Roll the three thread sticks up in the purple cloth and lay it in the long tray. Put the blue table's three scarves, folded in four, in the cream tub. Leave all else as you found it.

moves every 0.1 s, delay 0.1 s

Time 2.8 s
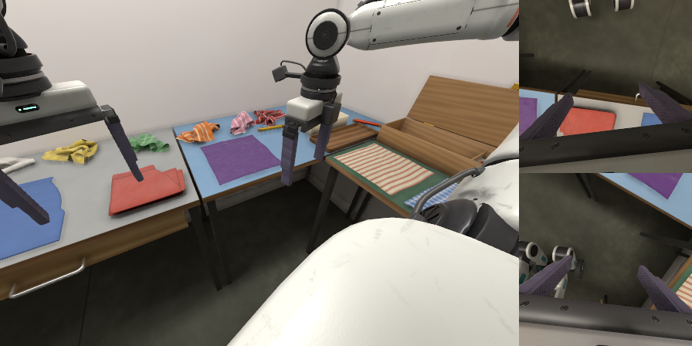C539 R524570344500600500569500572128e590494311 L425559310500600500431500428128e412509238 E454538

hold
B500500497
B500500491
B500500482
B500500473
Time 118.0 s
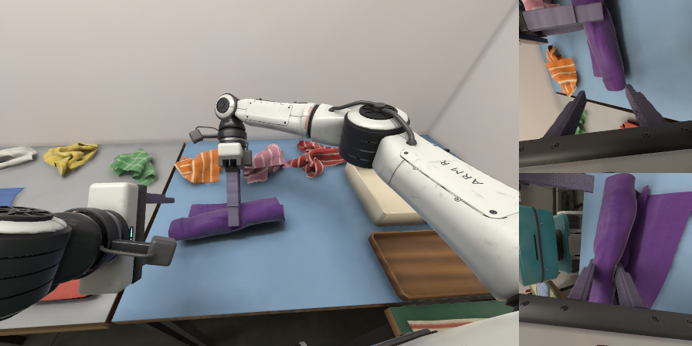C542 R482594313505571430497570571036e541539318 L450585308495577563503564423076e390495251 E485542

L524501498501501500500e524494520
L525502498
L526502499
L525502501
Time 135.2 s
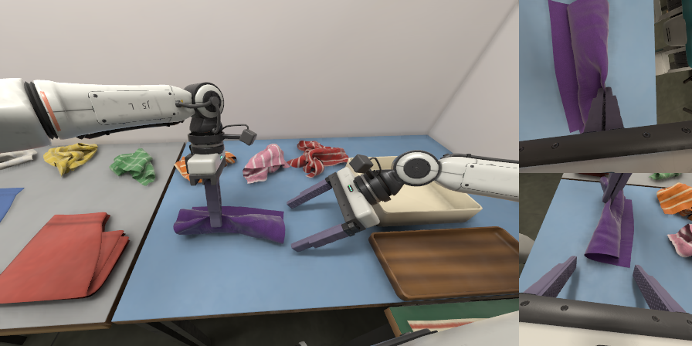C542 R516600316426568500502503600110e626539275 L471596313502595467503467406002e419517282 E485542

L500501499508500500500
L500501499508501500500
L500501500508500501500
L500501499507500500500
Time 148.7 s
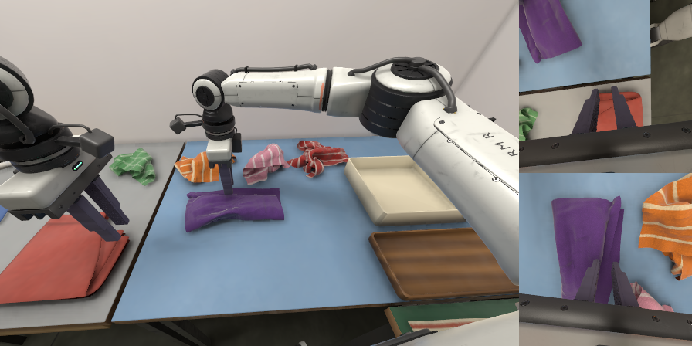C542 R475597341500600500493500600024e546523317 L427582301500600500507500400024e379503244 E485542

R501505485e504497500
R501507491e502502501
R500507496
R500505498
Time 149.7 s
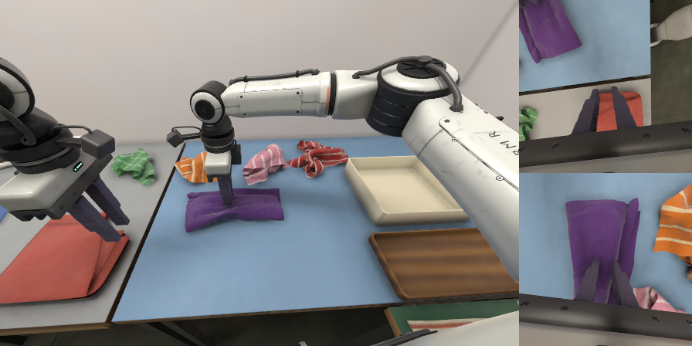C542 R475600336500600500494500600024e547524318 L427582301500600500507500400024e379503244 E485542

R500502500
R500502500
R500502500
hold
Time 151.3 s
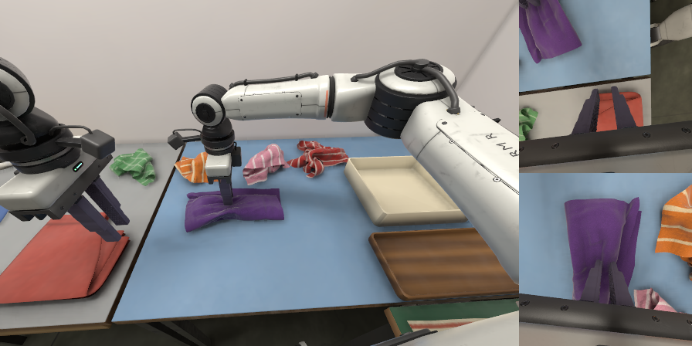C542 R475601336500600500493500600011e547525318 L427582301500600500507500400024e379503244 E485542

R500501500500500499497
hold
R501502500500500500497
hold
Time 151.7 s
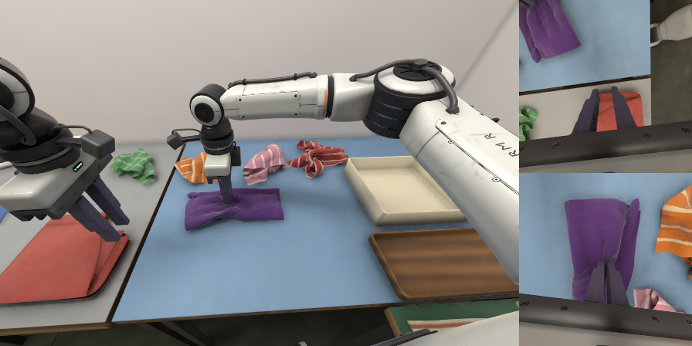C542 R475601336500600500494500600003e547524318 L427582301500600500507500400024e379503244 E485542

hold
hold
R501502500
R501502500500500500505
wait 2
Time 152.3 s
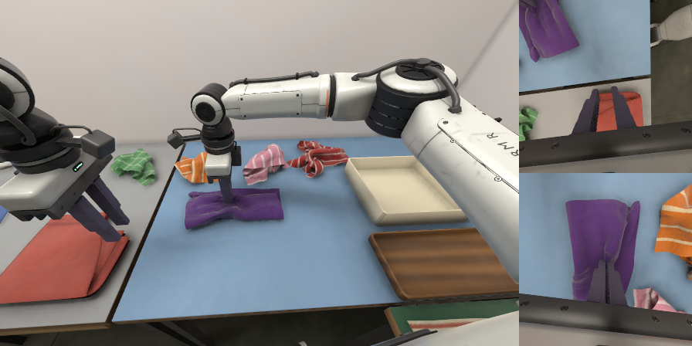C542 R475601336500600500494500600003e547524318 L427582301500600500507500400024e379503244 E485542

R501501500
hold
R500502500
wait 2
R501498499
R501494499
R502489498501500499505
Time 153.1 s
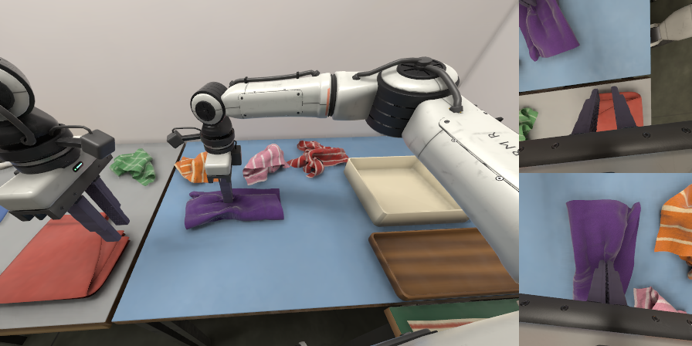C542 R475600336500600500494500600002e547524318 L427582301500600500507500400024e379503244 E485542

R502484497502500500500
R501480496503500500500
R502479494503500500500
R503480490504500500500
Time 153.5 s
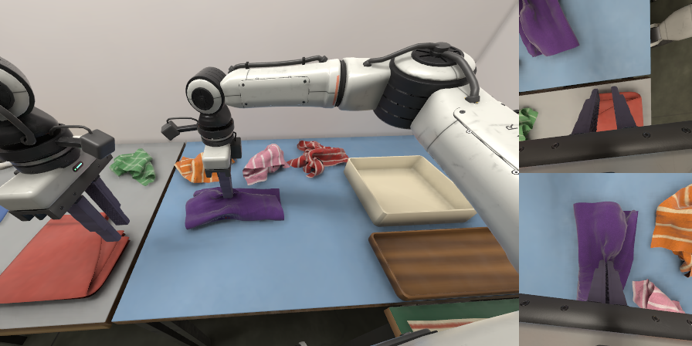C542 R476592334500600505494495600002e549519317 L427582301500600500507500400024e379503244 E485542

R503482488504500500500
R503484485504500500500e506483495
R503486483505500500500e506484495
R503487483505500500500e505487496
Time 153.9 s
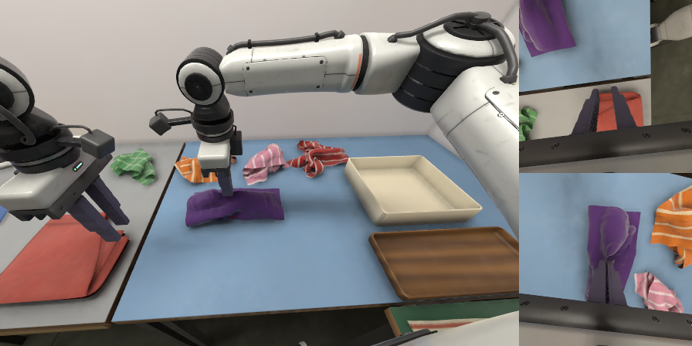C542 R477585329500599511494489599002e552514316 L427582301500600500507500400024e379503244 E485542

R503489483505500500500
R503495482505500500500
R503502480504500500500
R503506480504500500500
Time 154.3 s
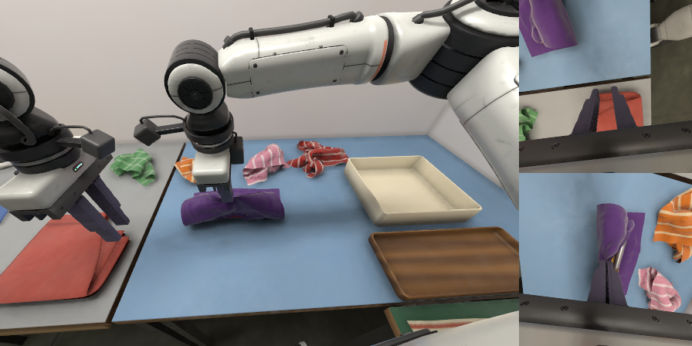C542 R479582319499598520494480598002e553508314 L427582301500600500507500400024e379503244 E485542

R503508480505499500500
R503509482504500500500
R502507485503500500500
R501505488502500500500e495495497
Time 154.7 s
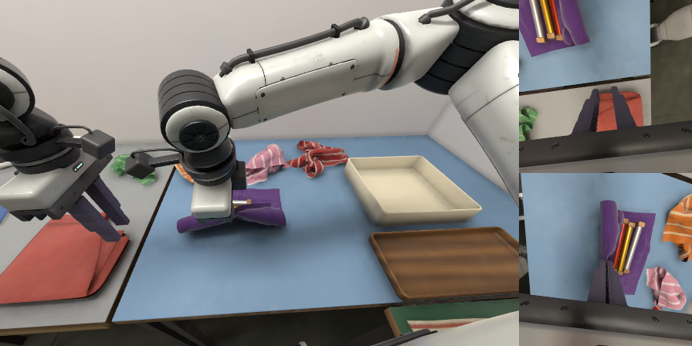C542 R480585311499596527493473596002e552507313 L427582301500600500507500400024e379503244 E485542

R501504492502500500500
R500502496
hold
hold
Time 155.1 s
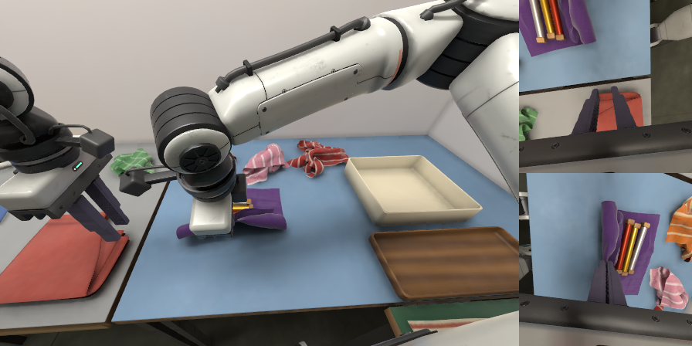C542 R480586309499596529493471596002e551505312 L427582301500600500507500400024e379503244 E485542

hold
hold
hold
hold
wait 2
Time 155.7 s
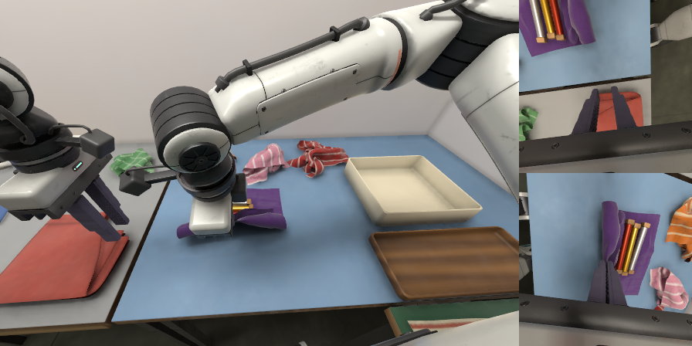C542 R480586309499596528493472596002e551505312 L427582301500600500507500400024e379503244 E485542

hold
R501502497501500500500
R501505494502500500500
R501508491503500501500
R501511488504500501500
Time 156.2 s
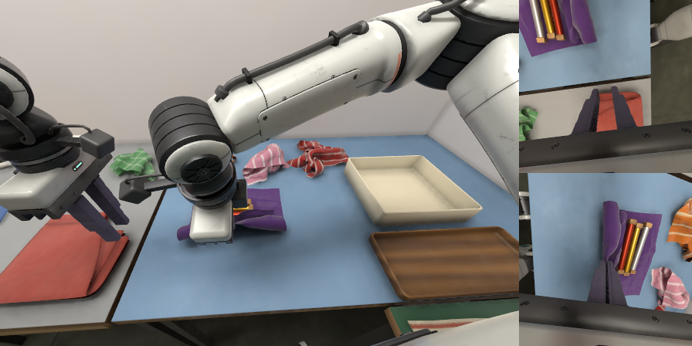C542 R480588307498595531494469595002e549505312 L427582301500600500507500400024e379503244 E485542

R502513484504500500500
R502514483504500500500
R501516484505500501500
R501517485505500501500
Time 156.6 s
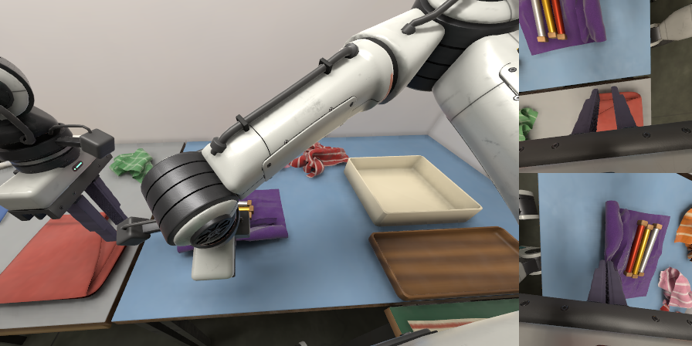C542 R481595300497592538494462592002e543506311 L427582301500600500507500400024e379503244 E485542

R501516487504500500500
R501514489503500500500
R500510492502500500500
R501507494502500500500
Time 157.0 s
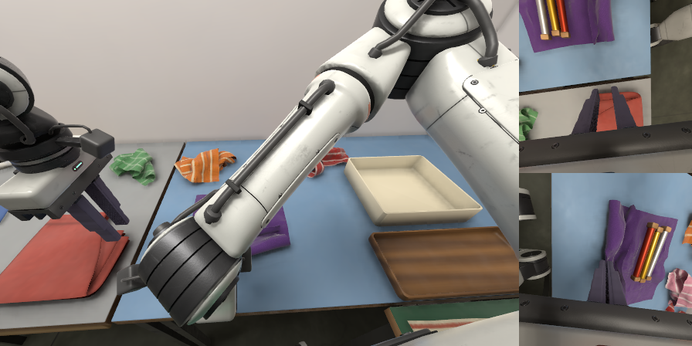C542 R482600295497590543494457590002e536507311 L427582301500600500507500400024e379503244 E485542

R501504497
R500501499
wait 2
R500500500
hold
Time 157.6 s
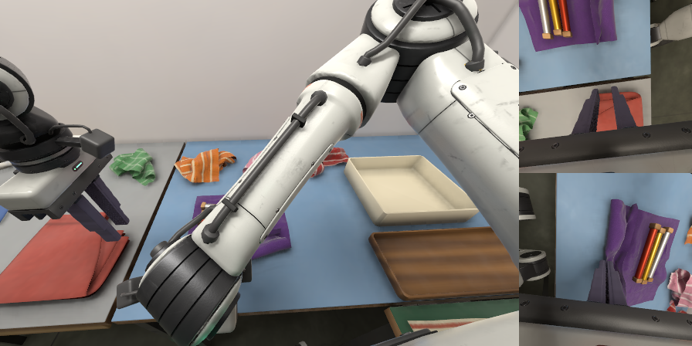C542 R482602294497590544494456590002e533508310 L427582301500600500507500400024e379503244 E485542

R500500500500500500528
hold
hold
hold
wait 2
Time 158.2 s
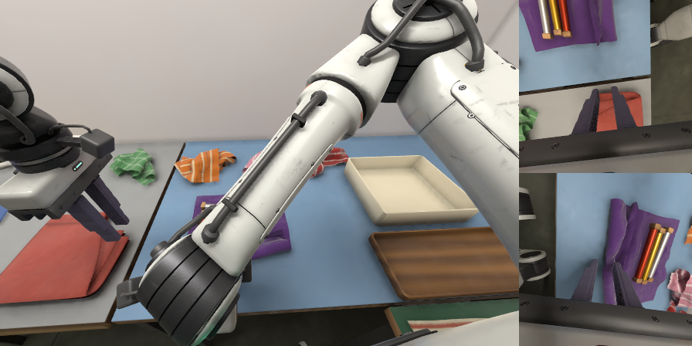C542 R482602294497590544494456590030e533508310 L427582301500600500507500400024e379503244 E485542

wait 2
R500495500498500500500
R500490499496500500500
R501484499493500500500
R501479499490500499500e524492503
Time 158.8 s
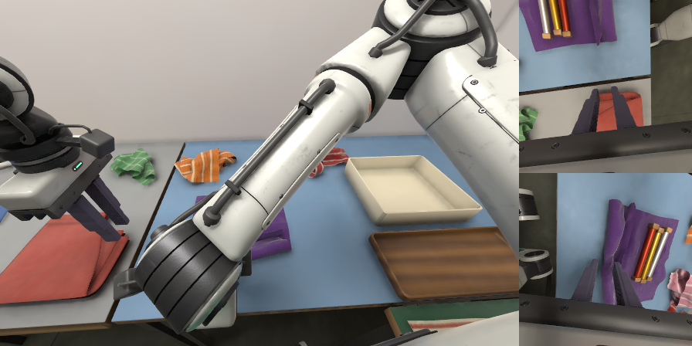C542 R482597294497592538494462592030e539507311 L427582301500600500507500400024e379503244 E485542

R502476504488500499500
R504475509488500499500
R507478518488500499500
R508480524489500499500
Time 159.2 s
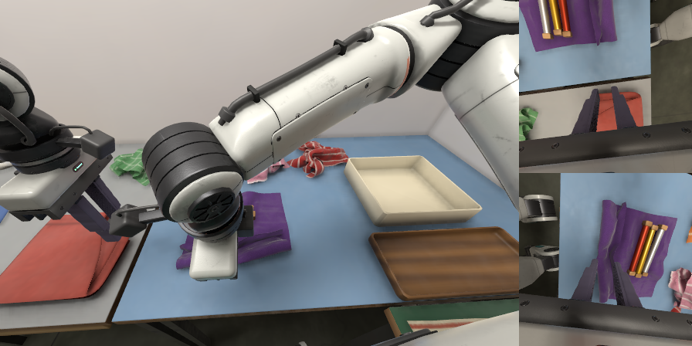C542 R483588297498597523494477597030e549506312 L427582301500600500507500400024e379503244 E485542

R508483526490500499500
R507486523492500499500
R505490518494500500500
R504493512496500500500
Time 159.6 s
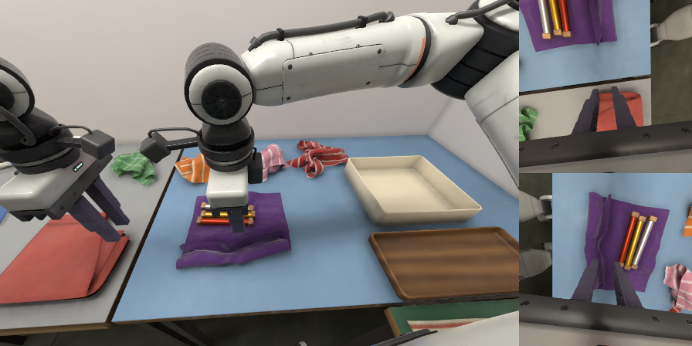C542 R486580308499600507493493600030e561510314 L427582301500600500507500400024e379503244 E485542

R502496506
R500499502
hold
hold
R500503499500499500506
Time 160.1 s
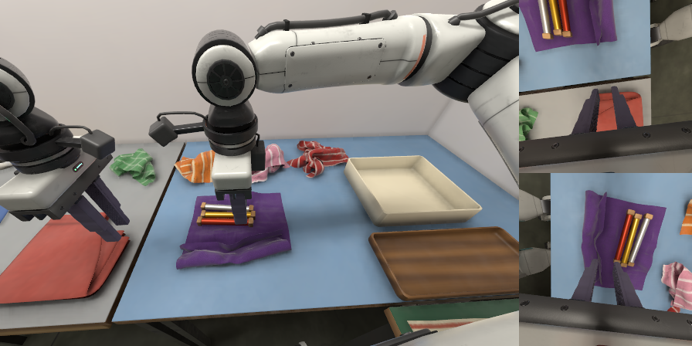C542 R487580310500600505493495600030e562510314 L427582301500600500507500400024e379503244 E485542

R501507499499498500500
R502512499499498500500
R502515498499497500500
R503518497498496499500
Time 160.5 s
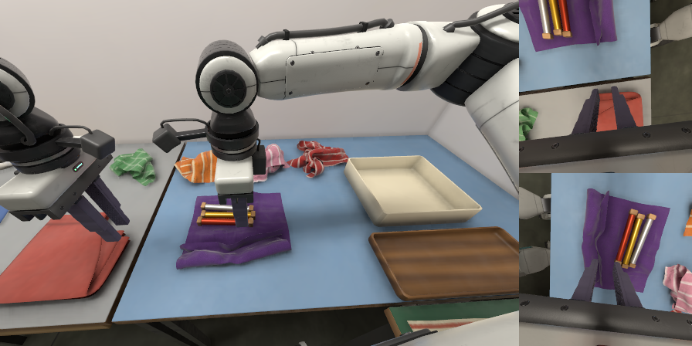C542 R488583309499600504491496599034e562513315 L427582301500600500507500400024e379503244 E485542

R503521497498495499500e501509503
R502522497498495500500e500508502
R503521496498496500500
R502521497
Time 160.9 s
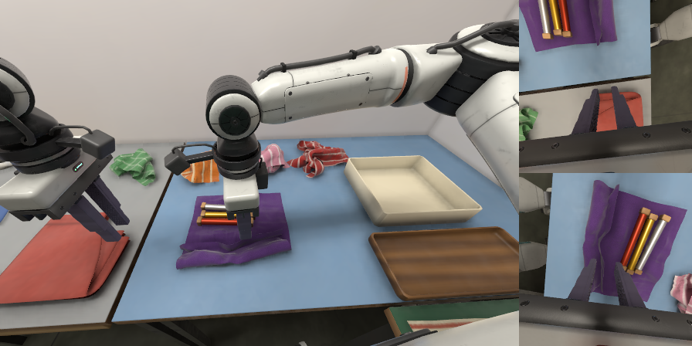C542 R489591308500600502484499599036e562516316 L427582301500600500507500400024e379503244 E485542

R501521499500499500500
R500520499
R500517500
R500512500
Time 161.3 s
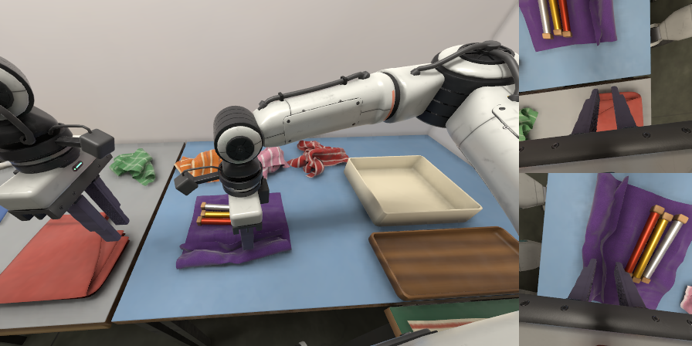C542 R489601307500600500482500598036e562521317 L427582301500600500507500400024e379503244 E485542

R500508500
hold
R500501500
hold
